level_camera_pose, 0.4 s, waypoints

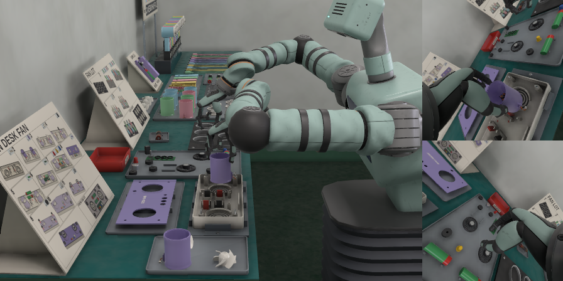R -15 487 1753, 0 100 0, -100 0 4, 15, tips 13 20 104, 13 59 105, 5 37 62. L 17 506 1510, 0 100 -2, 90 -1 -43, 34, tips 13 -8 104, 13 -71 105, 5 -38 53. Base. Camera 618, 0 29 96, 100 1 0
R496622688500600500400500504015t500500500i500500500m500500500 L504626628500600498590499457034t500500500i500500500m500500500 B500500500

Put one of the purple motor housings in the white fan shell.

R496622688501600500400501504015m500500499 L504631631500600500589500455019t501489499i501511499m500500501
